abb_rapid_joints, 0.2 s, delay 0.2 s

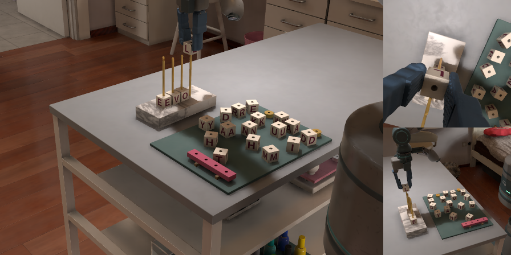R joints 0 57 65 -1 58 -98, 722 -17 188, 0 0 -100, -99 -14 0, 30. Torso joints 220. Base. Camera -387 827 679, 70 -53 -47, -59 -81 2
MoveAbsJ [0.4,56.8,65.2,-0.9,58.5,-97.8], vmax, fine, tool0;
g_MoveTo 29.6;
Set_torso [220.0];
Set_base [0.0,0.0,0.0];

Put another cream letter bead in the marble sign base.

MoveAbsJ [0.6,62.8,65.4,-0.4,52.0,-98.2], vmax, fine, tool0;
g_MoveTo 27.7;
Set_base [-0.1,0.0,0.0];
